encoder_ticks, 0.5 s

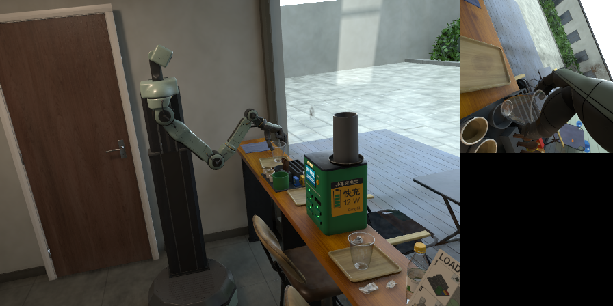R joints -96 33 106 -3 -95 -28, 29 652 187, 31 20 -93, -43 90 5, 75, tips 20 5 148, 31 99 150, 8 100 150, -14 52 69. Torso joints 672. Base. Camera 2159 26 881, -94 14 -31, 18 98 -11
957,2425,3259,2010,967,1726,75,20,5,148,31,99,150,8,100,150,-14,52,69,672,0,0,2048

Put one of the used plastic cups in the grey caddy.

937,2396,3256,1958,1013,1634,60,20,12,149,31,96,150,8,97,150,-14,52,69,672,0,0,2048
